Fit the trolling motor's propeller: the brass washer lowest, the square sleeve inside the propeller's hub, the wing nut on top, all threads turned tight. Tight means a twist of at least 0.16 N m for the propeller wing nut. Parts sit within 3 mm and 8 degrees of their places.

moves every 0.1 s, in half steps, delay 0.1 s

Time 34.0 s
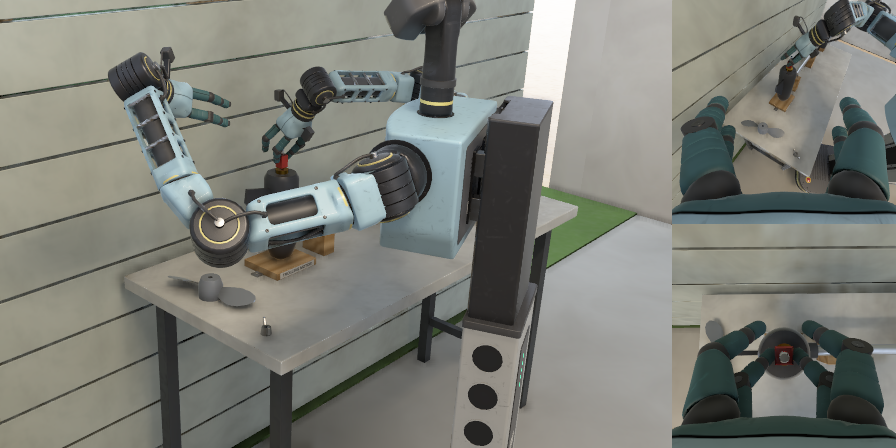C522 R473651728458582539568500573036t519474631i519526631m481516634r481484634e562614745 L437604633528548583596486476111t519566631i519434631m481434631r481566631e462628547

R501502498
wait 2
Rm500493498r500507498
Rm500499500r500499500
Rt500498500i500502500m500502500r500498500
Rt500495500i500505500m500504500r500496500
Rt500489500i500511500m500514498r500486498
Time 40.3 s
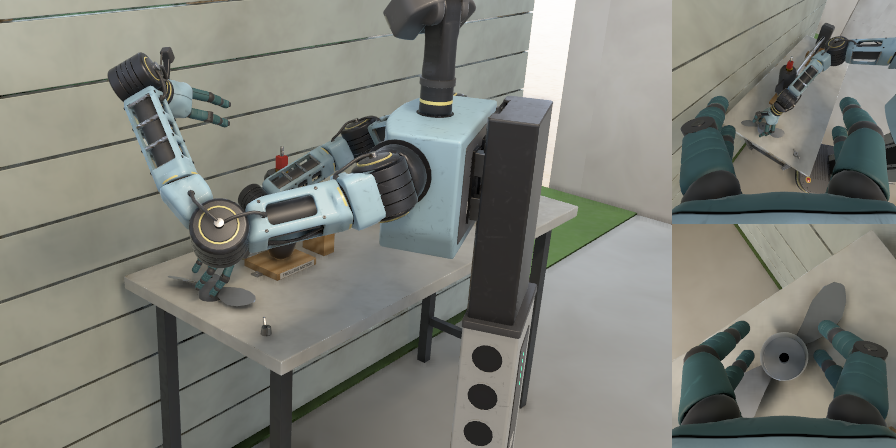C522 R434715680446583487476500597071t519457631i519544631m481543631r481457631e525640723 L437604633528548583596486476111t519566631i519434631m481434631r481566631e462628546

Rm500484500r500517500
Rm500485501
Rm500485501r500516500
Rm500486500r500515499
Rm500484499r500517498
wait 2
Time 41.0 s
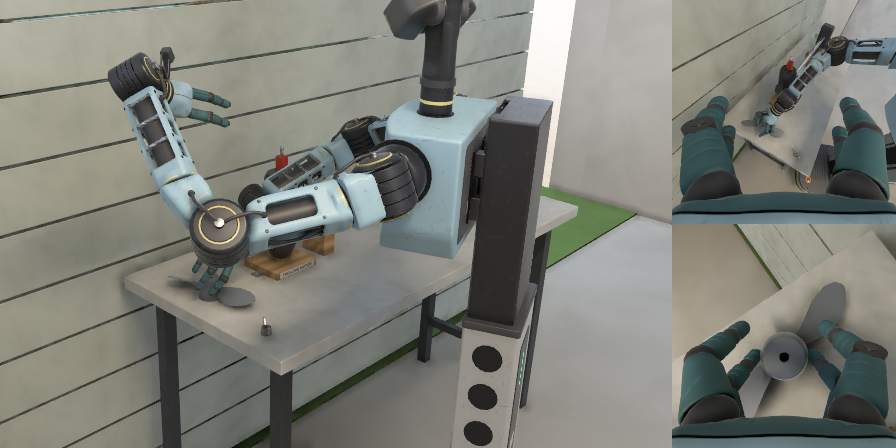C522 R434715680446583487476500597071t519457631i519544631m481534633r481466632e525640723 L437604633528548583596486476111t519566631i519434631m481434631r481566631e462628546

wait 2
R502486501500502500500
R503468499500508500500
R504436501499520502500
R509410501499532502500
R514390504500542500500e499464516
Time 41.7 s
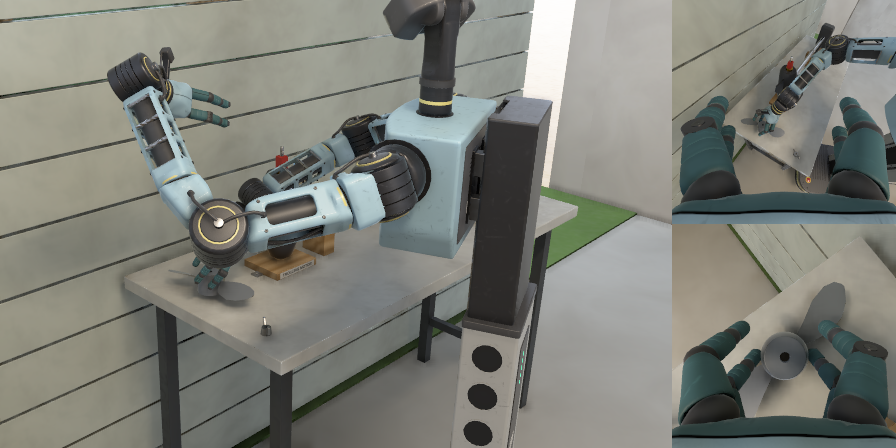C522 R434710680446583490482500598071t519457631i519544631m481535633r481466632e525639724 L437604633528548583596486476111t519566631i519434631m481434631r481566631e462628547

R514382507500550500500e494458513
R518378509500552500500
R520378513500554500500
R523378515500554500500
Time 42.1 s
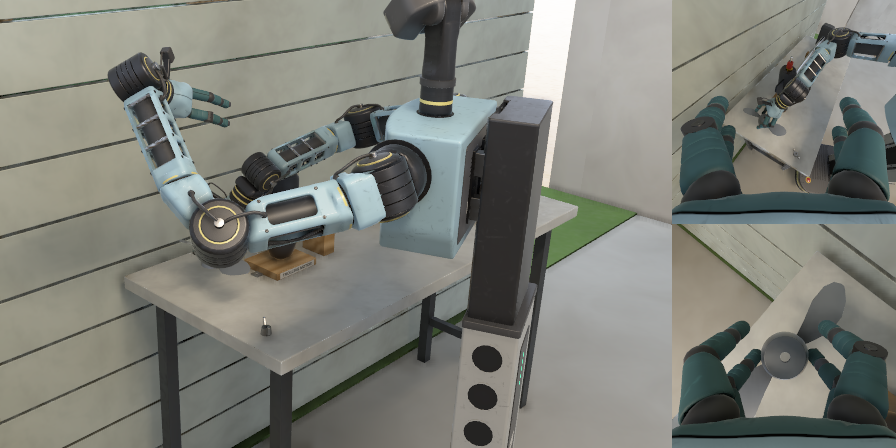C522 R436692682445583504508500600070t519457631i519544631m481535633r481466632e525633727 L437604633528548583596486476111t519566631i519434631m481434631r481566631e462628546

R526378519500554500500
R527380520500554500500
R530380520501552498500
R532382521501552498500
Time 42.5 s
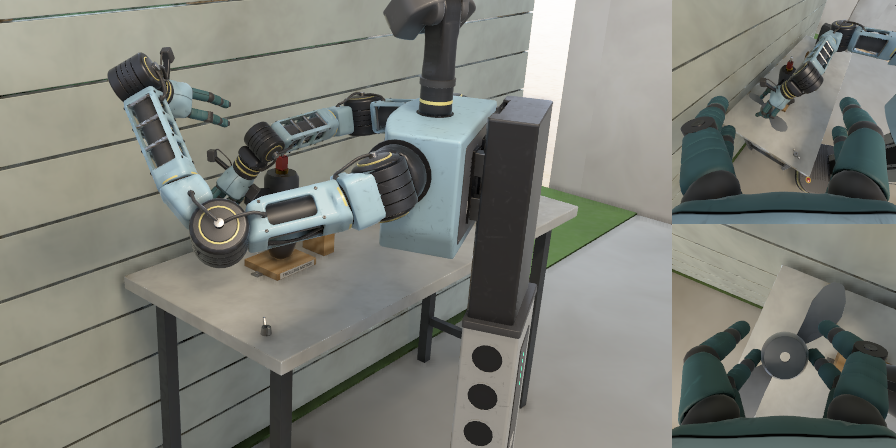C522 R440673685448583519536501593070t519457631i519544631m481535633r481466632e524626728 L437604633528548583596486476111t519566631i519434631m481434631r481566631e462628546

R535382523501554498500
R537384527500554500500
R541384529500554500500
R543388533500554500500e491426492 Le499498502
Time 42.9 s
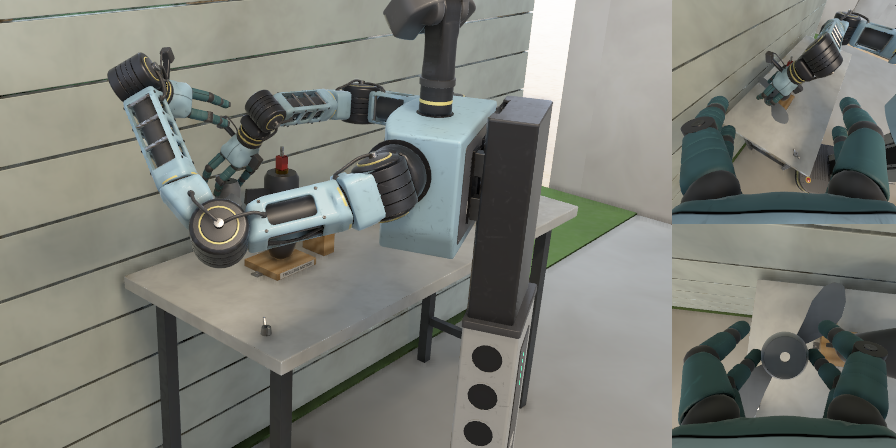C522 R445655690456583533561501579070t519457631i519544631m481535633r481466632e522619727 L437604633528548583596486476111t519566631i519434631m481434631r481566631e462628546

R548392536501554498500e499406494
R554398542501554498500e513390499
R561404549501554498500e527390503
R571420559500554500500e544396510
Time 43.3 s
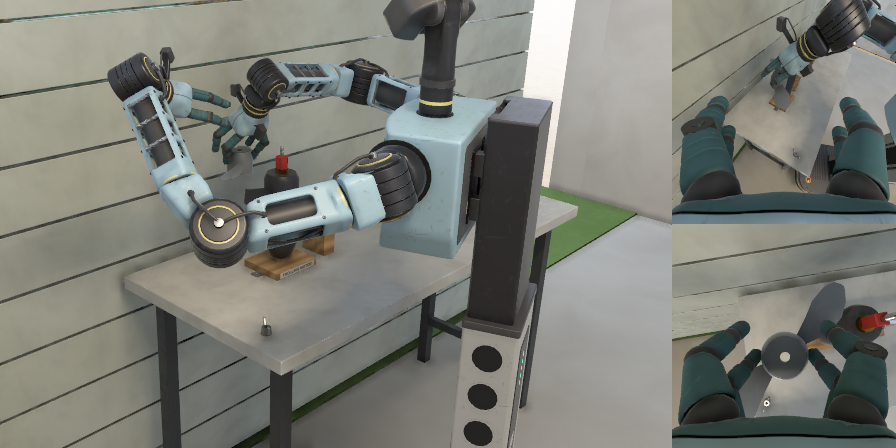C522 R452639696467583544581501559070t519457631i519544631m481535633r481466632e521607727 L437604633528548583596486476111t519566631i519434631m481434631r481566631e462628546

R581438565500554500500e557408516
R589464573500554500500e566420519
R592484575501554498500e571432520
R585500570499550497500e567446518
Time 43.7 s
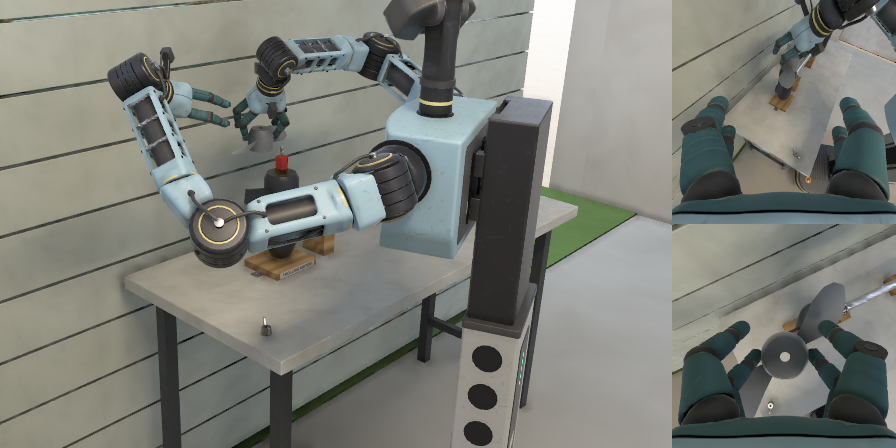C522 R464630706480583552594501534070t519457631i519544631m481535633r481466632e530592729 L437604633528548583596486476111t519566631i519434631m481434631r481566631e462628546

R576508562499544497500e561456513
R559514546498532499500e547470509
R540516531e533482508
R525514516e517492504
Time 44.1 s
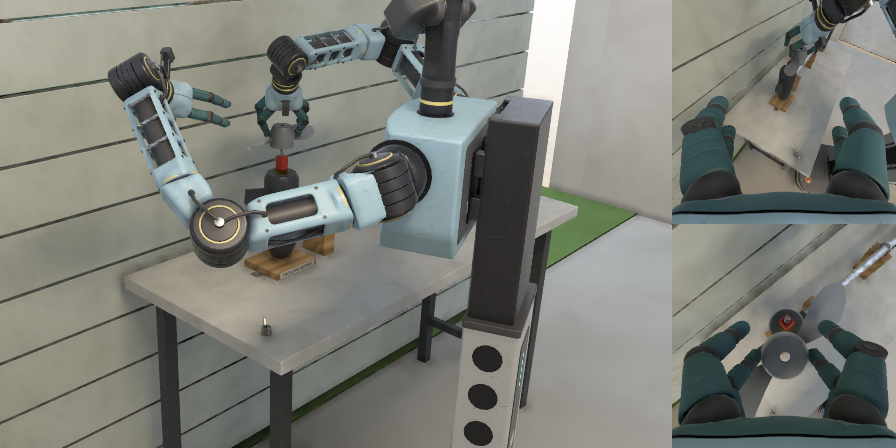C522 R476631715492583555599501513070t519457631i519544631m481535633r481466632e540584732 L437604633528548583596486476111t519566631i519434631m481434631r481566631e462628546

hold
R506502502
hold
hold
hold
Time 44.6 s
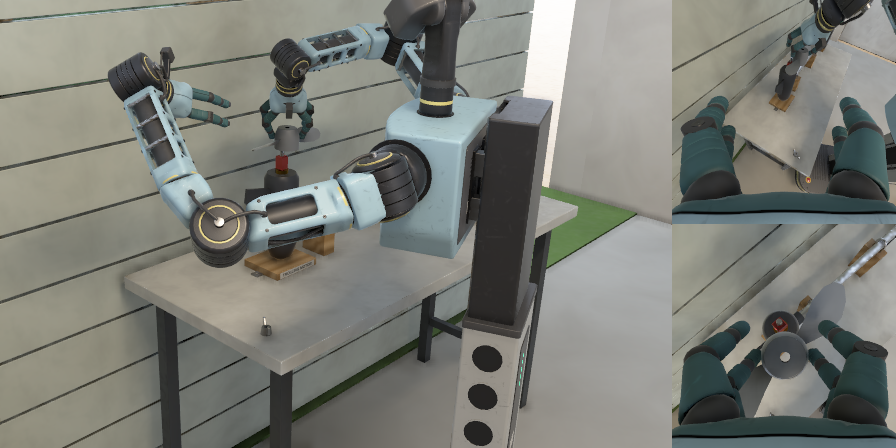C522 R478633717494583555599500510070t519457631i519544631m481535633r481466632e543583733 L437604633528548583596486476111t519566631i519434631m481434631r481566631e462628546

hold
R498500513
R493502529
R488504552
R484506564
R485518559
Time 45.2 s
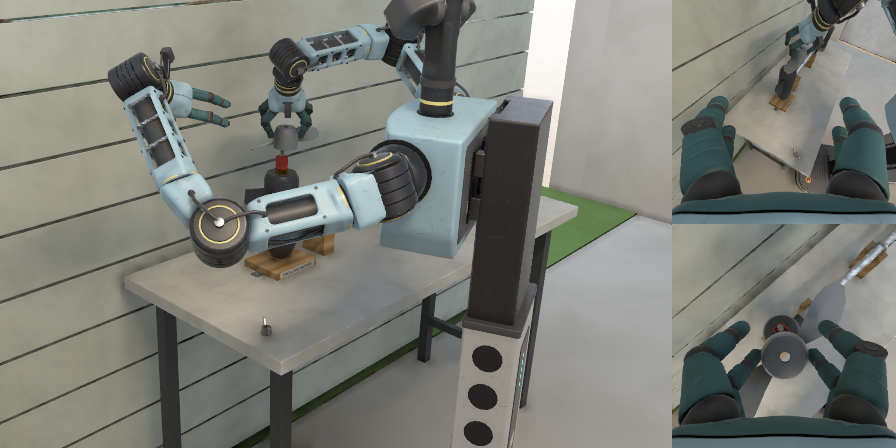C522 R477633720494583555599500510070t519457631i519544631m481535633r481466632e543584733 L437604633528548583596486476111t519566631i519434631m481434631r481566631e462628546

R490534544
R496544524
R498544511
R501538503
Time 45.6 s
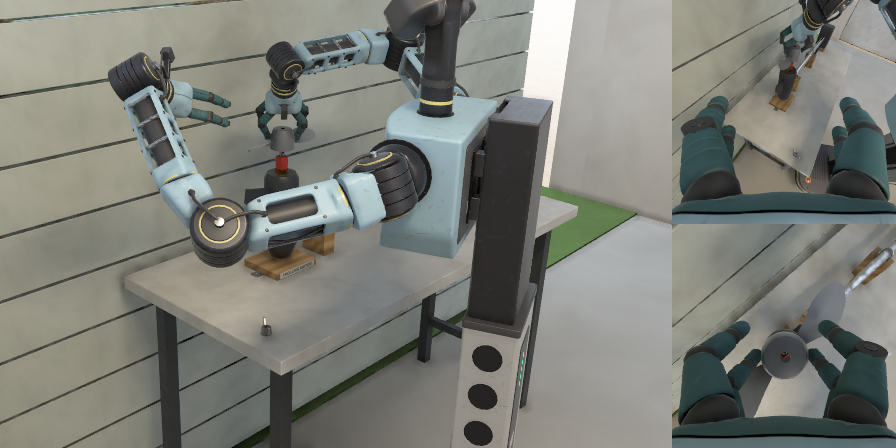C522 R474638729494583555599500510070t519457631i519544631m481535633r481466632e545587736 L437604634527548583596486476111t519566631i519434631m481434631r481566631e462628546

R503532499
R504530498
R504532498
R503536499
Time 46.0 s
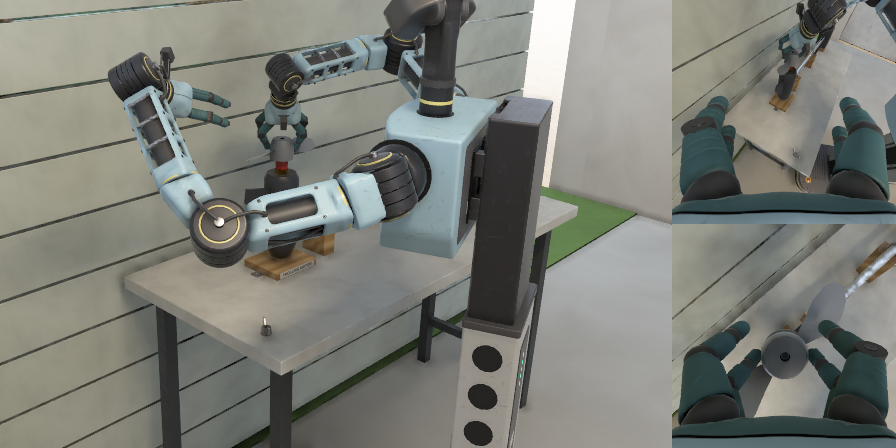C522 R474643729494583555599500510070t519457631i519544631m481535633r481466632e544589736 L437604633527548583596486476111t519566631i519434631m481434631r481566631e462628546

R501538498
R501534498
R503528499
hold
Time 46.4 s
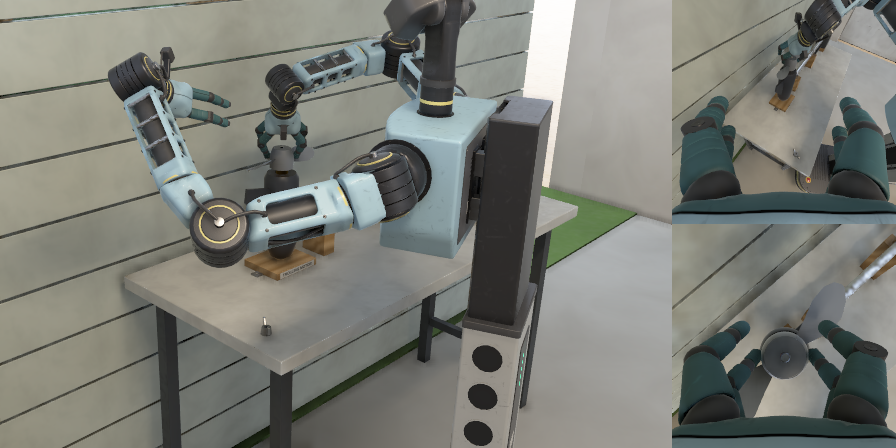C522 R474650729494583555599500510070t519457631i519544631m481535633r481466632e543591737 L437604633527548583596486476111t519566631i519434631m481434631r481566631e462628546

hold
hold
hold
R501500498m500488499r500512499
R501498498m500496500r500504500
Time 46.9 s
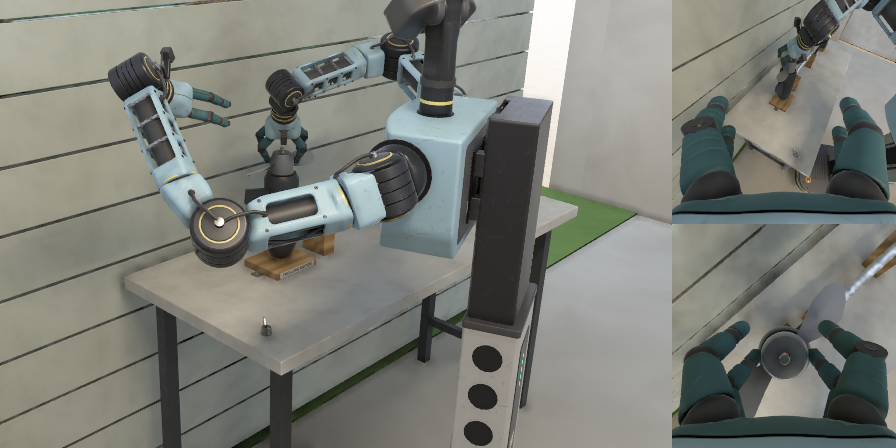C522 R474652729494583555599500510070t519457631i519544631m481535633r481466632e543592737 L437604633528548583596486476111t519566631i519434631m481434631r481566631e462628546

R501486498t500499500i500501500m500501500r500499500
R502468497t500498500i500502500m500503500r500497500e502484494
R503442492498498503500t500501500i500499500e509476494
R503424481494496506500m500503500r500497500
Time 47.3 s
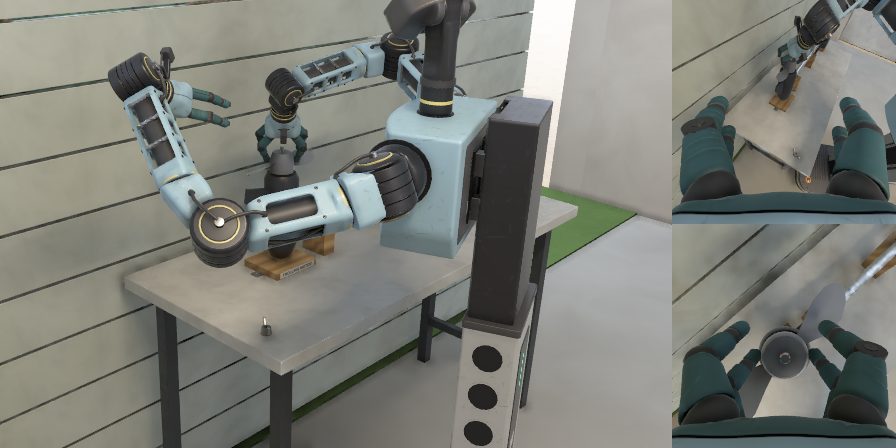C522 R474651729494583555599500510072t519456631i519544631m481537633r481465633e543592737 L437604633528548583596486476111t519566631i519434631m481434631r481566631e462628546

R504430454484494513500t500501500m500507499r500492499
R504450428475490520500m500506499
R504474407467486524500m500504499
R503494394465484527500m500501499r500498499
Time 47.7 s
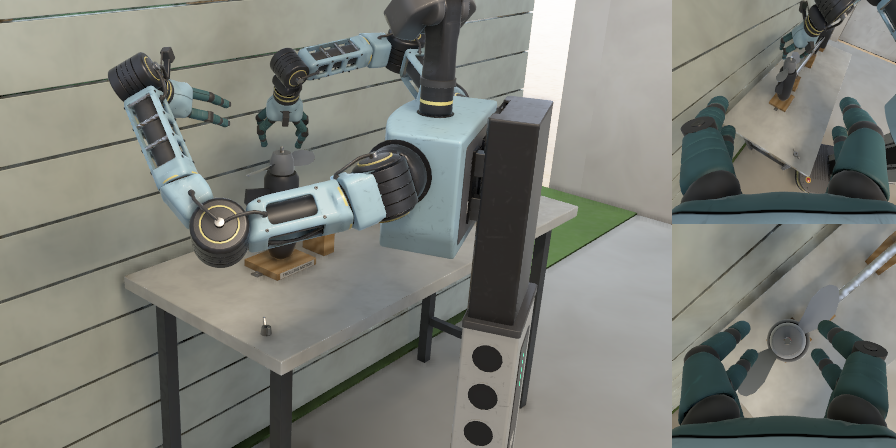C522 R474640723487586549599507513070t519457631i519543631m481542633r481459632e546588737 L437604633528548583596486476111t519566631i519434631m481434631r481566631e462628546

R503510387462482528500m500500499
R501522381462482528500e511514509
R503534375462480528500e503516507
R502546372462480525500e493516503
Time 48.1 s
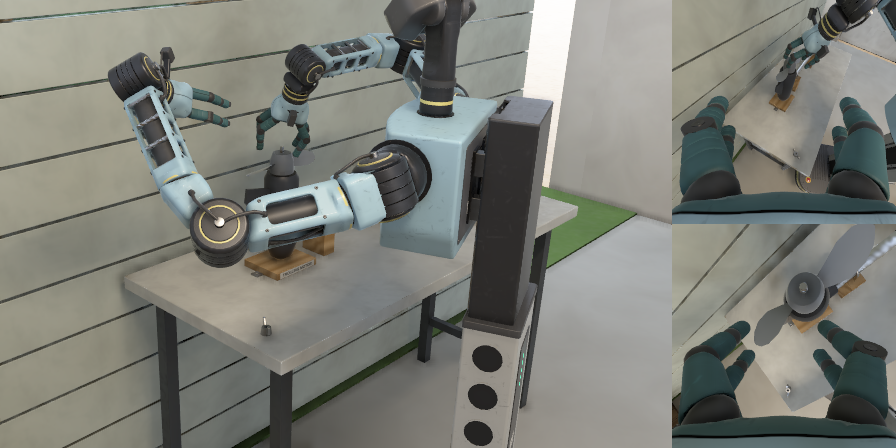C522 R474640706470590531595524519070t519457631i519543631m481543632r481457631e549590738 L437604633528548583596486476111t519566631i519434631m481434631r481566631e462628546

R502558372465480520500
R503570375468482515500
R502580380473482509500
R503586382476484504500
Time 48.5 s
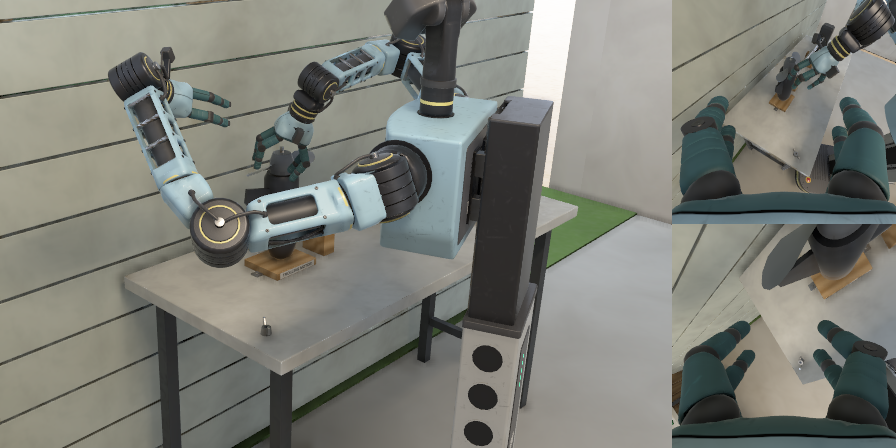C522 R473649686457590511589539523070t519457631i519543631m481543631r481457631e546592738 L437604633528548583596486476111t519566631i519434631m481434631r481566631e462628546

R503592387481486497500
R502598391484488492500e409530457
R501604396488490485500e400532441
R499608399493492478500
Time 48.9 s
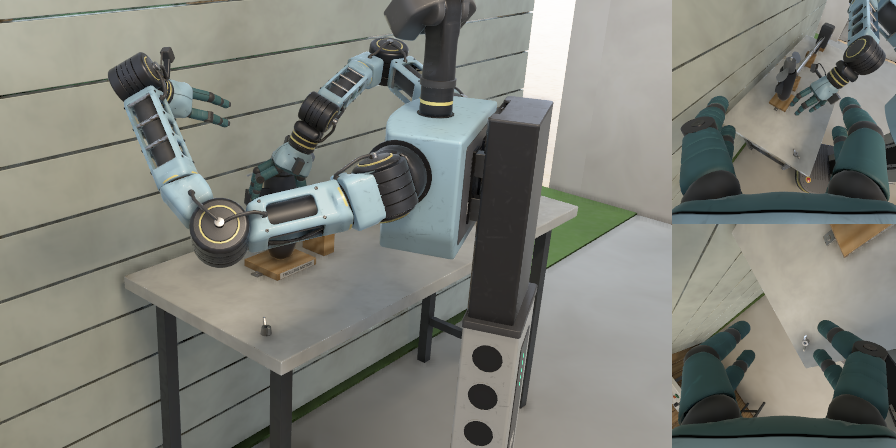C522 R473660670456590499587542525070t519457631i519543631m481543631r481457631e534596734 L437604633527549583596486476111t519566631i519434631m481434631r481566631e462628546

R500610402499496473500
R499614406502498468500
R500616412503500463500
R501620419505502460500
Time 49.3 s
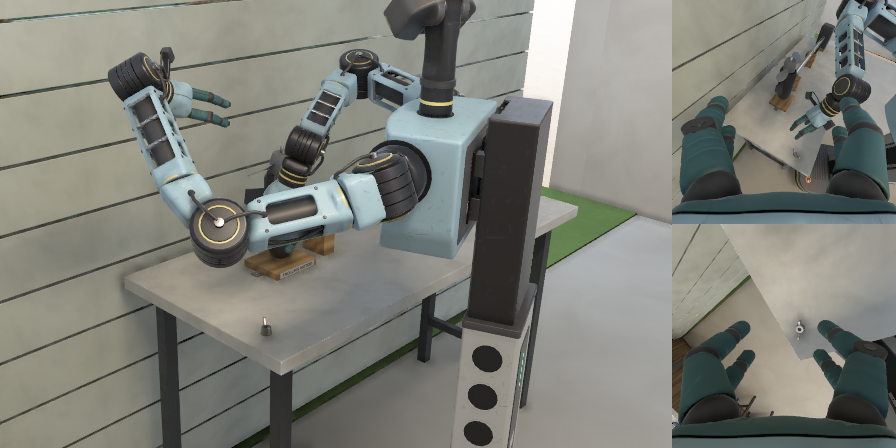C522 R473679653470595495591530527070t519457631i519543631m481543631r481457631e518602722 L437604633527549583596486476111t519566631i519434631m481434631r481566631e462628546

R500624431506504458500
R500622445506506461500
R501602462505504470500
R502576479502504482500
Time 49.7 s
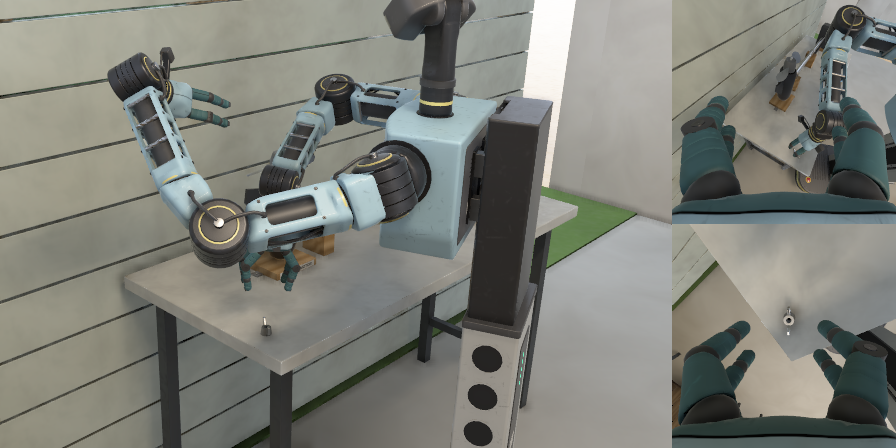C522 R472698641492600499596508526070t519457631i519543631m481543631r481457631e506615707 L437604633527548583596486476111t519566631i519434631m481434631r481566631e462628546

R504546491501502491500
hold
hold
hold
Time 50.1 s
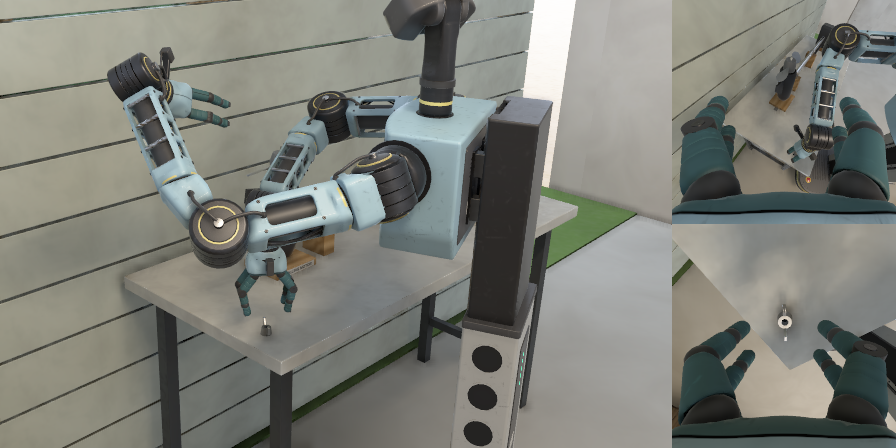C522 R473708639500600500597499524070t519457631i519543631m481543631r481457631e504621701 L437604633527548583596486476111t519566631i519434631m481434631r481566631e462628546

hold
hold
R502512504499498502500t500511500i500489500m500489500r500512500
R501526506499496502500
R502546508499494502500t500511500i500489500m500489500r500512500
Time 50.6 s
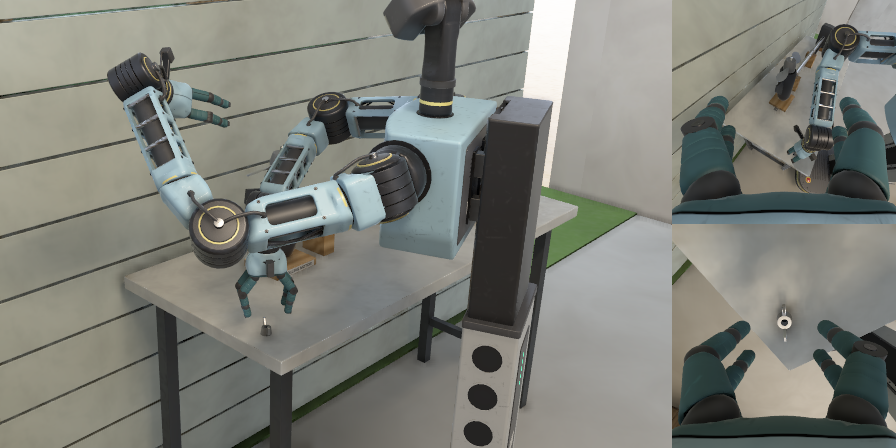C522 R473709639500600500597500525067t519459631i519542631m481542631r481459631e504622701 L437604633528548583596486476111t519566631i519434631m481434631r481566631e462628546

R501558506t500512500i500488500m500488500r500512500
R502558504t500504499i500495499m500495499r500506499
R502550504500498500500t500515496i500478494m500478494r500522494e500524486
R503532502t500503499i500495499m500495499r500504499
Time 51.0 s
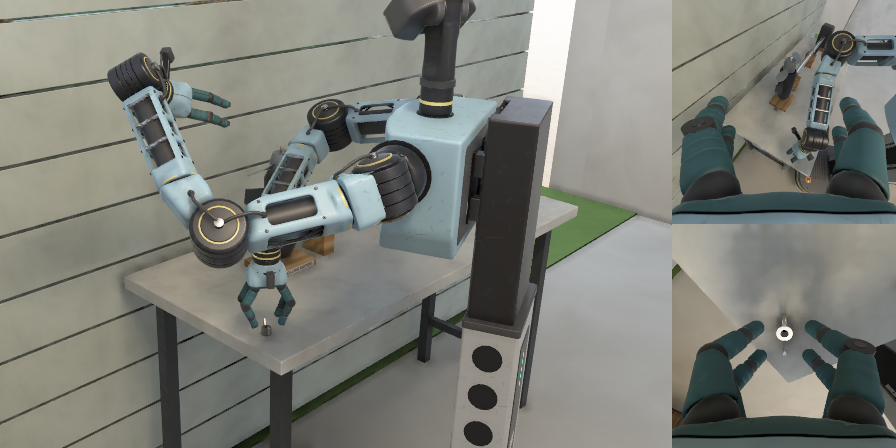C522 R473717640500600500596500527039t519473631i519528631m481528631r481473631e505626700 L437604633528548583596486476111t519566631i519434631m481434631r481566631e462628546

R503516502t500515496i500478493m500478493r500521493
Rt500498502i500503502m500503502r500496502
Ri500505502m500505502r500494502
hold
